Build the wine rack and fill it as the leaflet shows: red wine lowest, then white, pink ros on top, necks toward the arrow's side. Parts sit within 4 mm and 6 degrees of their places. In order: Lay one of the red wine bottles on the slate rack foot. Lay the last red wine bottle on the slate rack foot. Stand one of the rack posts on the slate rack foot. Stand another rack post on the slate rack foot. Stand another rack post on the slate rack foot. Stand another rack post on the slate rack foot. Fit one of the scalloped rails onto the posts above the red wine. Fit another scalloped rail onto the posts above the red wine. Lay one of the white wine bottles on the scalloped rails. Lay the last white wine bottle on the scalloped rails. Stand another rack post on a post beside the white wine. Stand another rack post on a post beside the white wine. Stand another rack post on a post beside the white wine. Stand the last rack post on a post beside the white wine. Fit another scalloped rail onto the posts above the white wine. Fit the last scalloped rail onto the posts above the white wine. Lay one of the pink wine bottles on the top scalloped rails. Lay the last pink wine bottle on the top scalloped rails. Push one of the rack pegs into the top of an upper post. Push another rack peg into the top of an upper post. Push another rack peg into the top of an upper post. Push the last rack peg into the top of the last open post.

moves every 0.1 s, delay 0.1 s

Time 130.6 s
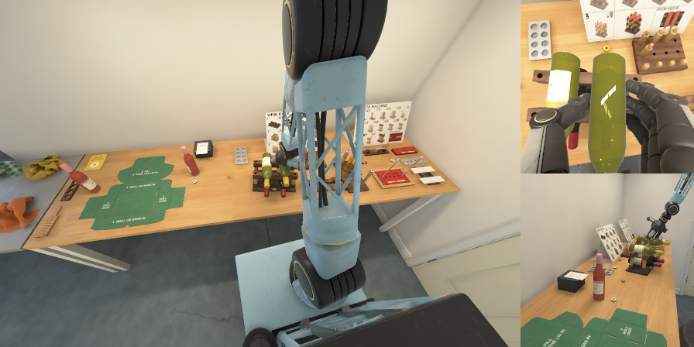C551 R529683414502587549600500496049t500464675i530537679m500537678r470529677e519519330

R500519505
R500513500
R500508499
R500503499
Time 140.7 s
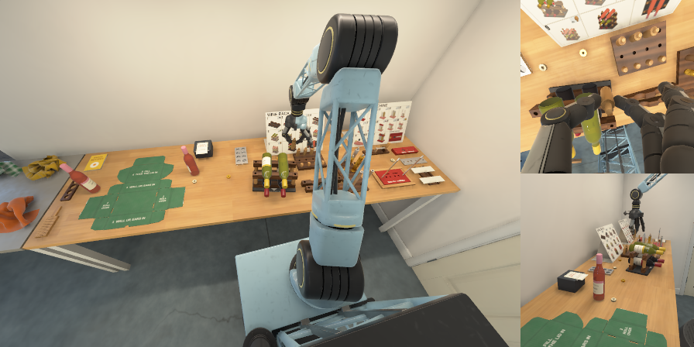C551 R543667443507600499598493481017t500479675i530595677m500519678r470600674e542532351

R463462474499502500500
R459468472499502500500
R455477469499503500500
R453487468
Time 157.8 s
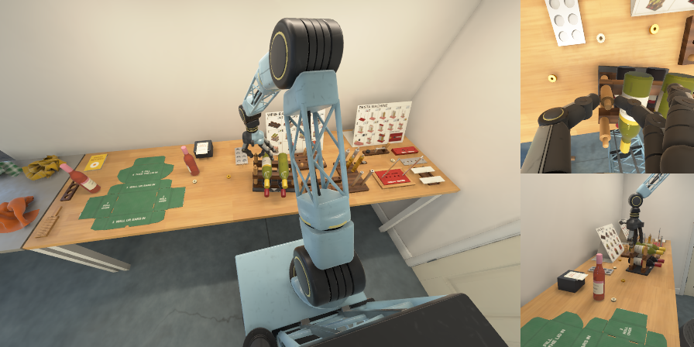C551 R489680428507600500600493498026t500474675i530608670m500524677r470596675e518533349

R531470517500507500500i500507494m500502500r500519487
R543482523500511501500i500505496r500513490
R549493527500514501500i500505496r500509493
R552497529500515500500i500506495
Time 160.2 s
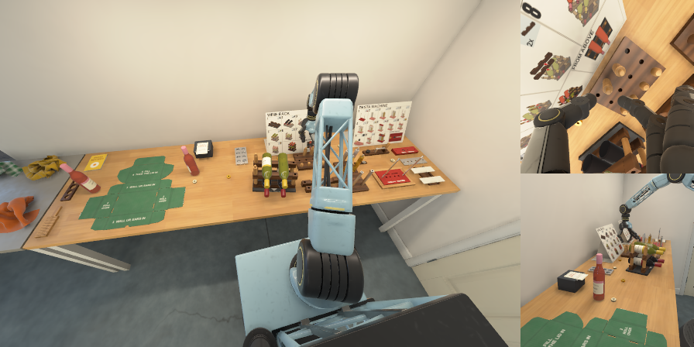C551 R575697473504600495561494421036t500469675i530616664m500529678r470625657e553568380

R500502500t500501500i500509492m500499500
R500510499i500509492m500498500
R500519498t500507498i500506495m500489497r500496504
R500528497t500502500i500506495m500498500r500500501
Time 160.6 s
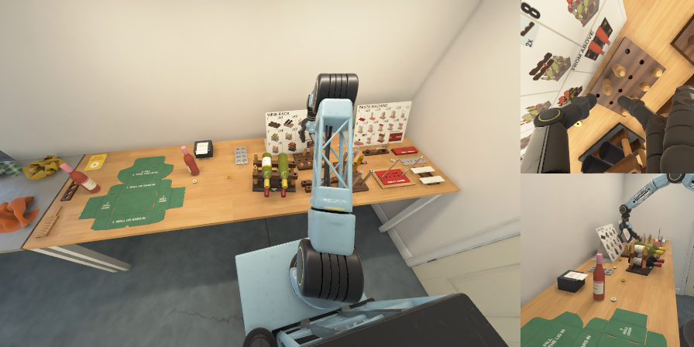C551 R575698474504600495561494421035t500470675i530619662m500528678r470625657e553569380

R500531498t500505499i500504496m500493498r500498502
R500530498t500498501i500505495m500504502r500501499e506516507
R501526499t500499501r500502498e506514506
R502519499i500502498
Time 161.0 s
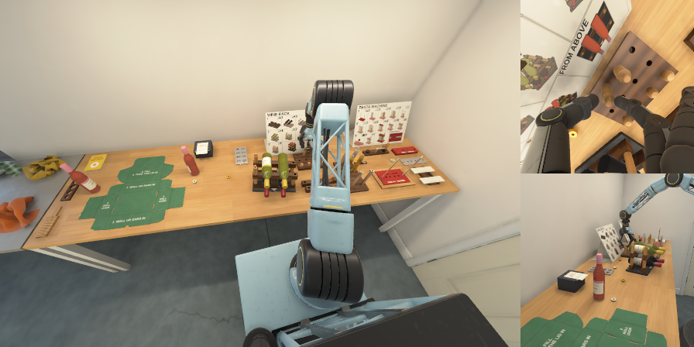C551 R575710473504600495561494421025t500474675i530623659m500522676r470622660e554575383

R501513498
R500507499
hold
R500500500
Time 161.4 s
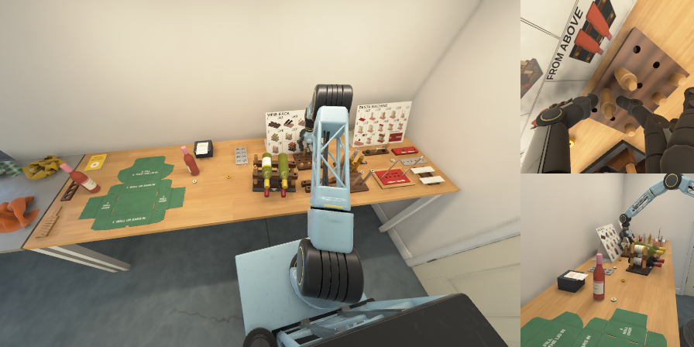C551 R575716472504600495561494421031t500472676i530624657m500526678r470623659e554578384

hold
Rt500501500m500498500r500502498
Rt500505500m500495500
hold
Rt500505500m500495500
Rt500505500m500495500
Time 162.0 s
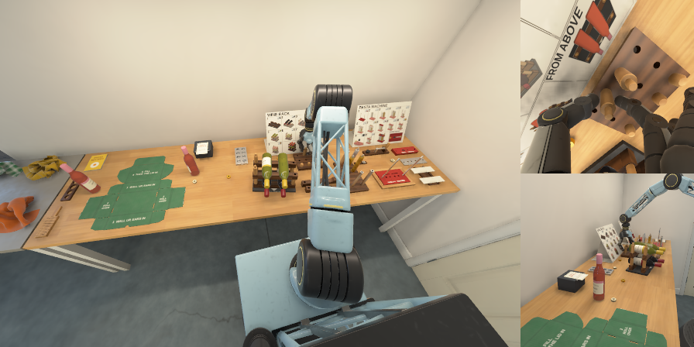C551 R575716472504600495561494421024t500475676i530624657m500522678r470622660e554578385

Rt500504499i500500501m500493498
Rt500513495i500495504m500479491r500499500
Rt500520491i500493506m500468484r500495504
Rt500519492i500493506m500471486r500492506
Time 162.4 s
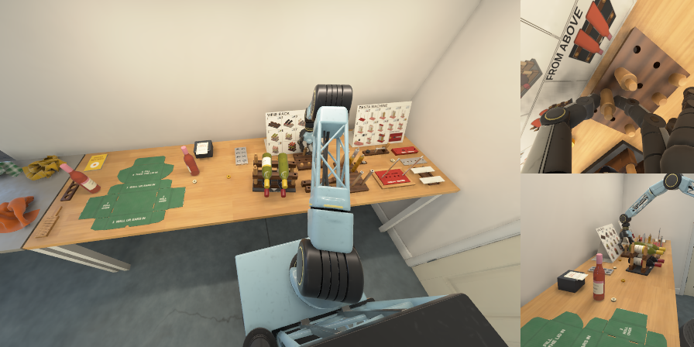C551 R575716472504600495561494421018t500478676i530622659m500519678r470619662e554578385

Ri500492506m500472487r500494505
Ri500492506r500496503
Ri500492506r500498501
Ri500492505
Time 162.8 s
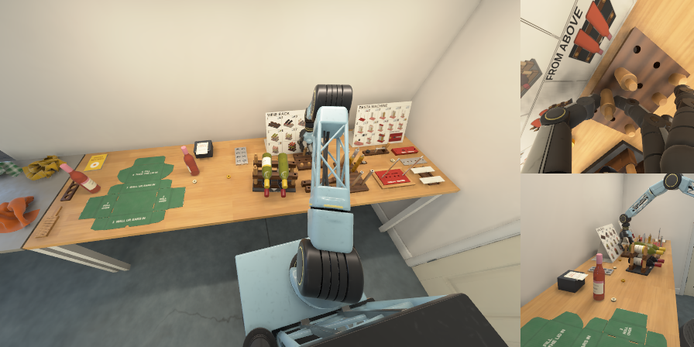C551 R575716472504600495561494421017t500478675i530613666m500519677r470610669e554578385

R500498500i500492505r500498501
R500491500i500492505r500496503
R500482499i500492505r500494503
R498472495i500492504r500496502
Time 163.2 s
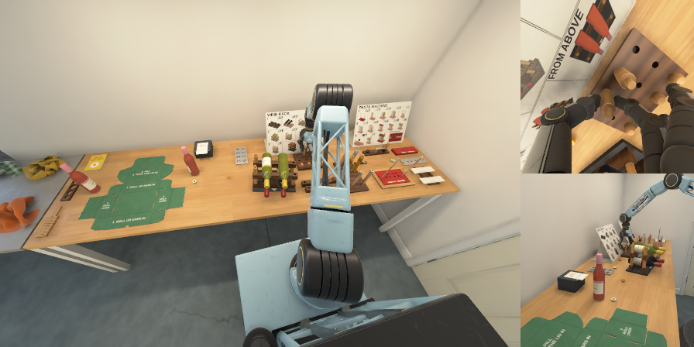C551 R575714472504600495561494421017t500478675i530604672m500519677r470607671e554578384

R496465490i500495502r500499500
R491460481500501500500i500497501r500497501
R488457473499503500500i500497501m500472488r500495502
R486456468499503500500
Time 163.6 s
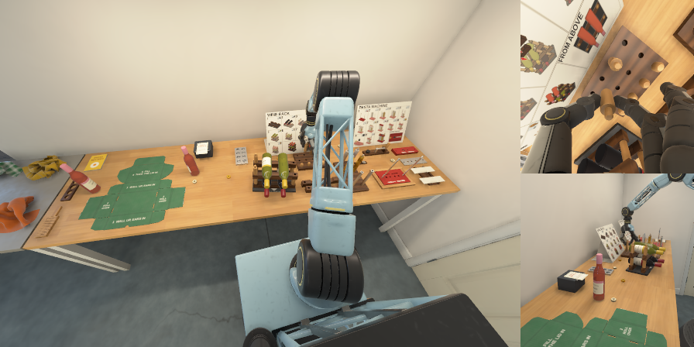C551 R573700467504600496560494420017t500478675i530597675m500519677r470602673e552566379

R485457467499503501500r500495502e492456469
R485460465499503501500r500495502e493458467
R484462463499504500500e491460466
R482467460499503500500
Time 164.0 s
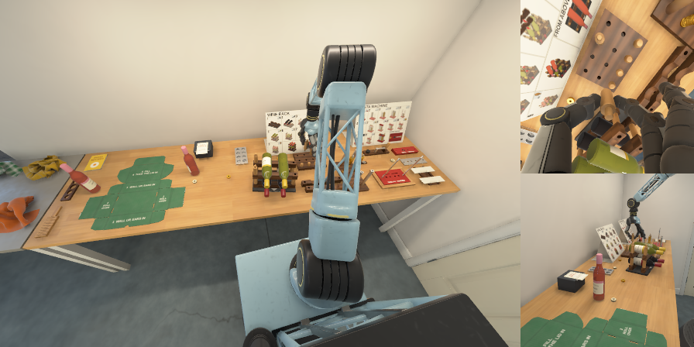C551 R567683453503600496557495418017t500478675i530595676m500519678r470596676e548547366

R480472457499503500500t500517493m500473488
R480479453499503500500
R479485451499504500500
R478491450499504501500
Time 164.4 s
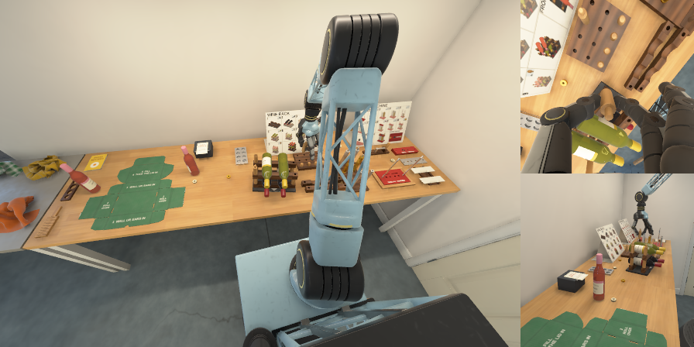C551 R559672435503600496553495415017t500478675i530595676m500519678r470594676e543532351

R478496450499503501500
R478499449499503500500
R478500451
R482505459499502500500e496487479
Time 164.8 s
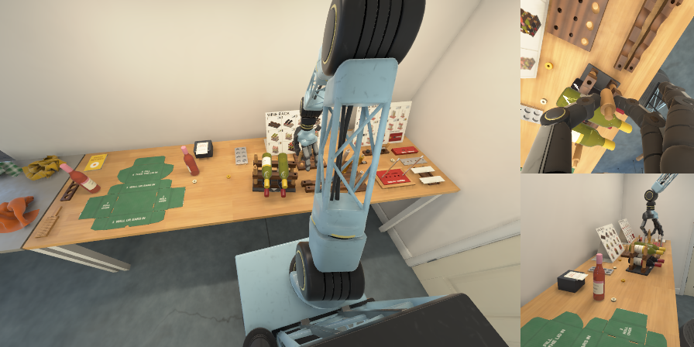C551 R550671414503600496549495413017t500478675i530595676m500519678r470594676e538522337

R488511470
R494515484
R497515495
R499510500
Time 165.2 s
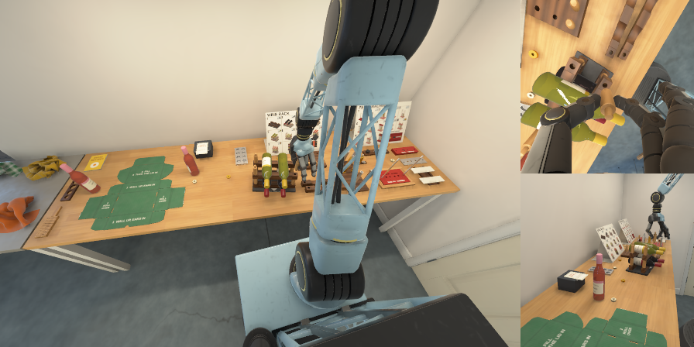C551 R545675404503600495547495412017t500478675i530595676m500519678r470594676e536518331

R501504500
hold
hold
hold
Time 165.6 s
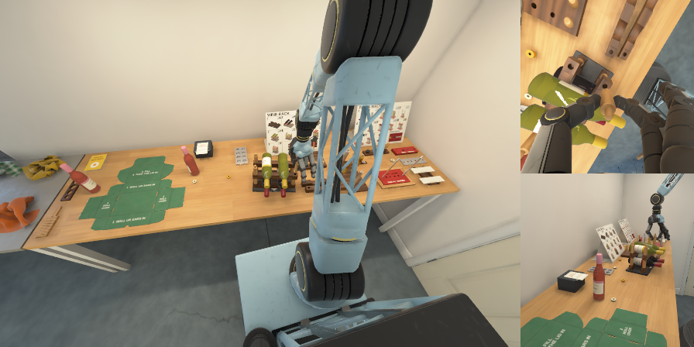C551 R545677404502600495547494412017t500478675i530595676m500519678r470594676e536519333

hold
hold
R500507501
R499513502499500500500
R499515501
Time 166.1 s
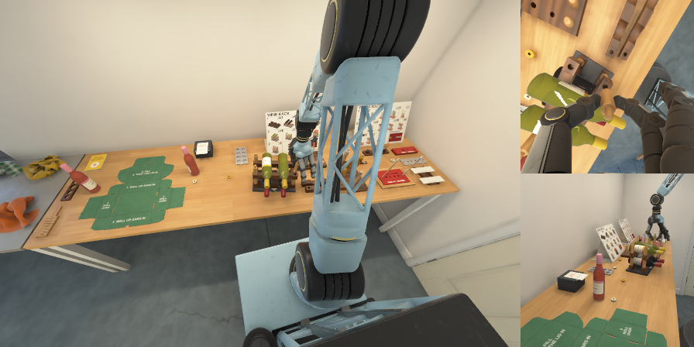C551 R545679404502600495547494412017t500478675i530595676m500519678r470594676e536520334

R500512501
R500509500
R500507500
R500505500
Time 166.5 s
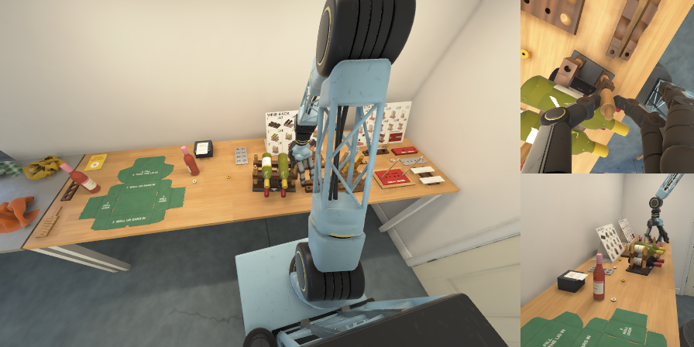C551 R545684404502600494547493412017t500478675i530595676m500519678r470594676e536523338

hold
hold
hold
R500503500
R500507500
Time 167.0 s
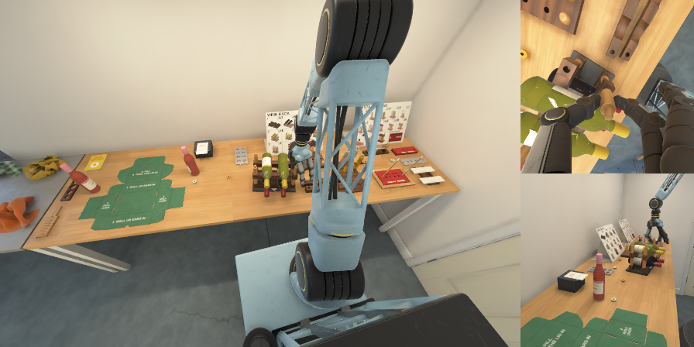C551 R545684404502600494547493412017t500478675i530595676m500519678r470594676e536523339

R500508500
R500506500
R500503499
hold
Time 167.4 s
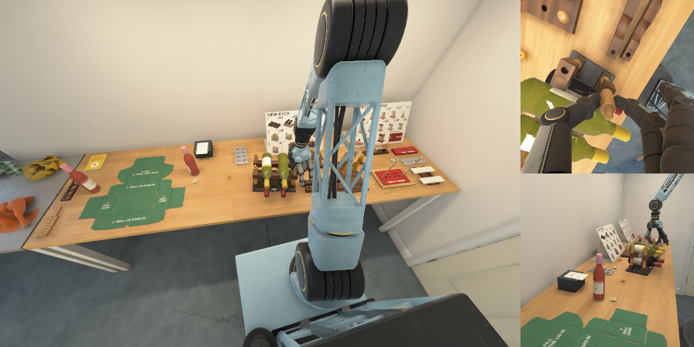C551 R545687404502600494547493412017t500478675i530595676m500519678r470594676e536524341

hold
R500501500t500509497m500486495
R500500500t500499500m500499500
Rm500501500
Rt500499500
Rt500499500
R500499500m500500499
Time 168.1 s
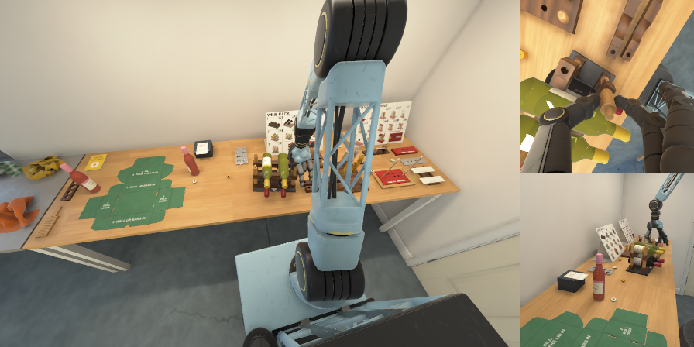C551 R545687404502600494547493412021t500477675i530595676m500521678r470594676e536524341

R500489500t500495500i500502499m500505500r500502499
R501479502t500492500i500515492m500508500r500515492
R507472511500498500500t500492500i500517491r500520489
R513474522500496500500t500496500i500516490m500504500r500517490
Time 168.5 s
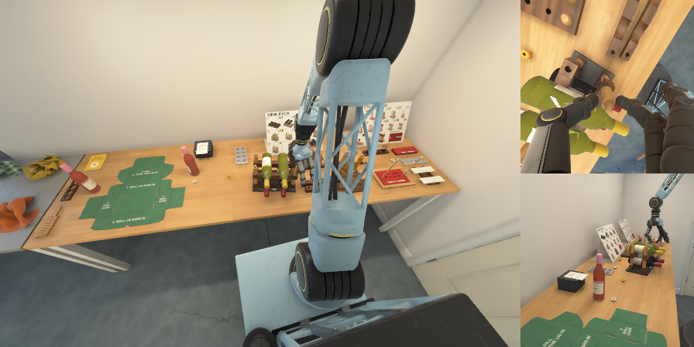C551 R546682405502600494548494412031t500472675i530603672m500526678r470602673e536523338

R521487537500492501500i500515489m500501500r500514490e515507511
R526501545500488501500i500513490r500512491e519518526
R529510550500485500500i500509493e520524533
R529511550501485500500i500505496r500506495
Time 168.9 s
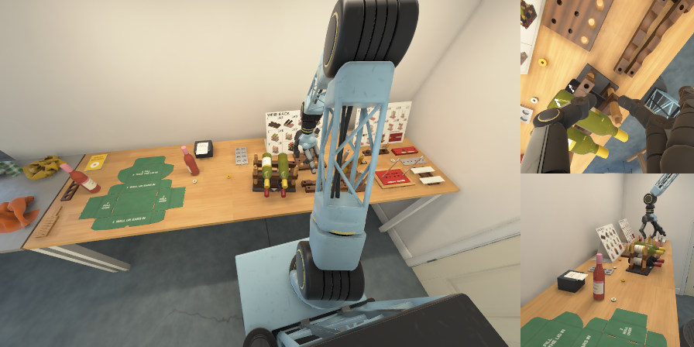C551 R555677420503600494559494419036t500469675i530621660m500529678r470621660e541525342

R528510549501485500500
R528510549501485500500i500502499
R528511550501485500500
R528511549502485500500
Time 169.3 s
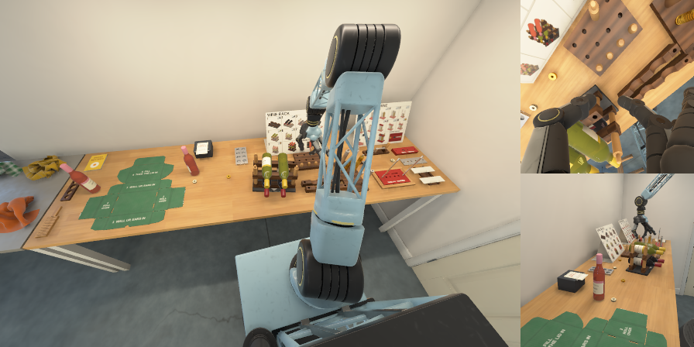C551 R566681440504600495575494434037t500469675i530625657m500529678r470624657e548536355

R529511549502485500500
R528511549501485500500
R528511550501486499500e522539527
R527512548501487499500
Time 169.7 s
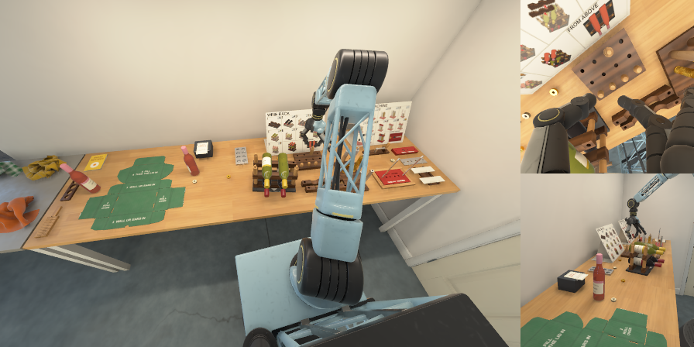C551 R578686460504600496587494452037t500469675i530625657m500529678r470624657e557550367

R523517538501490500500
R516523526501494500500
R508523513
R502518504
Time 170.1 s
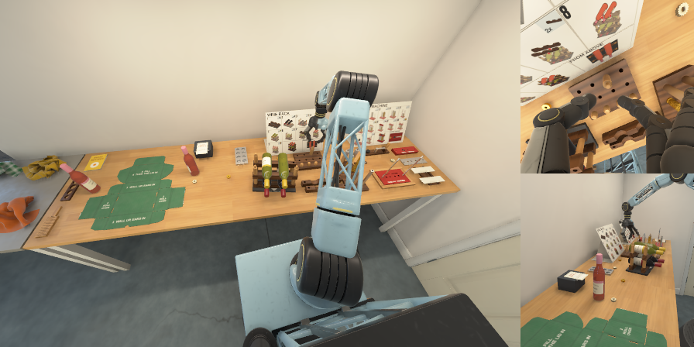C551 R586693474505600496593494463037t500469675i530625657m500529678r470624657e564567377

R500510500
hold
hold
hold
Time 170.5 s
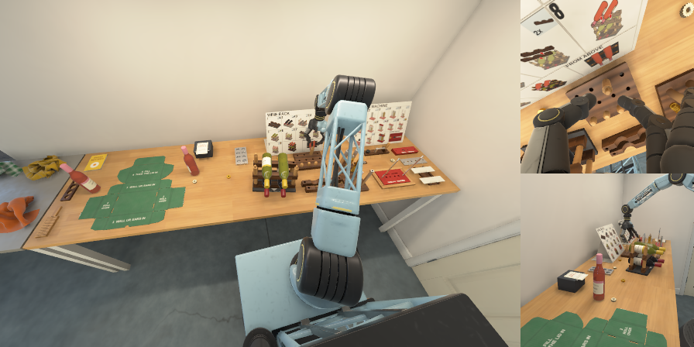C551 R587697475505600497593494463037t500469675i530625657m500529678r470624657e564570378

R499509499t500503500m500497500
R500520499501500500500t500502500i500499501m500496499r500499501
R501529499t500508498i500496503m500486496r500495504
R501532499t500501500i500500499m500499500r500501500
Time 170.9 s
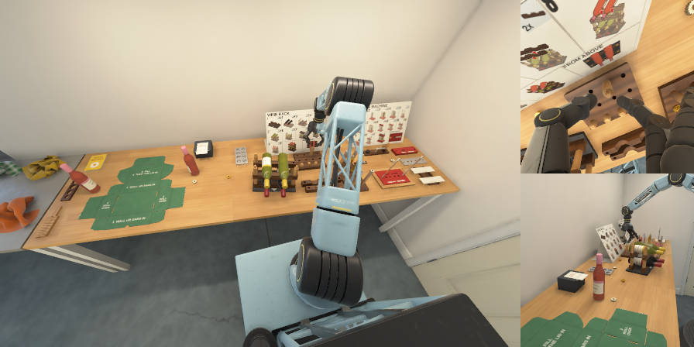C551 R587702475505600498593494463032t500471675i530624657m500526677r470624657e564571379

R501530499t500504499i500499500m500494499r500499501
R501525499t500498501i500503497m500506502r500503498
R502519499
R501513499i500502499
